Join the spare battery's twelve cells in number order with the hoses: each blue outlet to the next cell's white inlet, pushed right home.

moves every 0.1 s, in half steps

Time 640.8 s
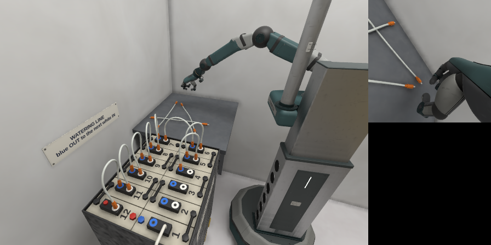C532 R509621552506596528404498528014t518526607i517567608m507544574e598525488

R468552530528474499500
R468552530529474497500
R469554528529474497500
R470554527529476497500
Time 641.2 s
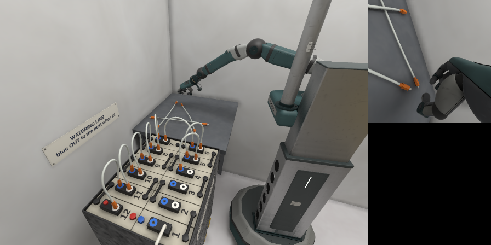C532 R503631559501589547400497509014t518526607i517567608m507544574e594539490

R471556525530476498500
R473558524530478498500
R478554520526480498500
R483546514522484498500
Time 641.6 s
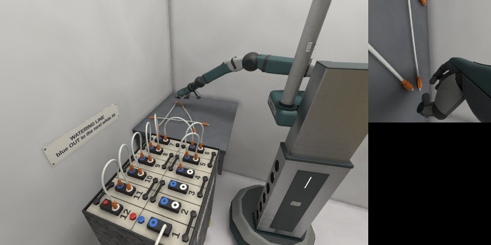C532 R497642565495578562400499493014t518526607i517567608m507544574e592555492

R491536509517488498500
R495526504512492499500
R499514502507496499500
hold
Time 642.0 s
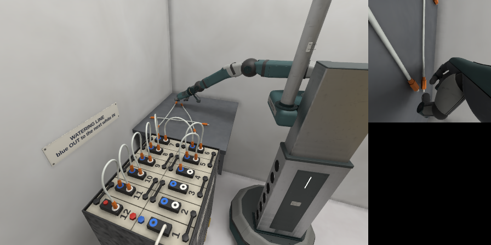C532 R496647566492573568401500488014t518526607i517567608m507544574e591563492

hold
R501516498
R499532497
R499540497
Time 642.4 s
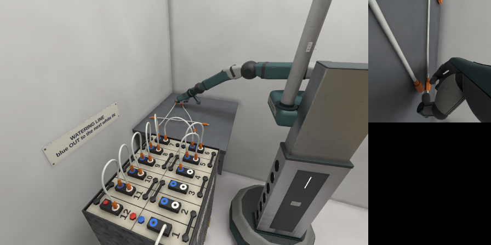C532 R496651565492573568401500488014t518526607i517567608m507544574e592566491

R501534498
R501526498
R500516500
R500508500
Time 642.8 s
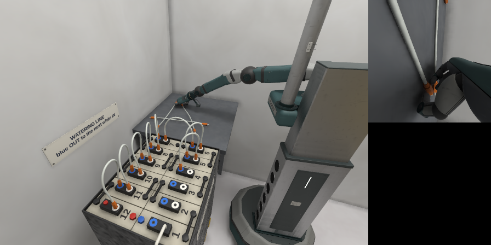C532 R496656565492573568401500488014t518526607i517567608m507544574e592573491

hold
hold
R500500500500500500500t500505500i501495500
hold
hold
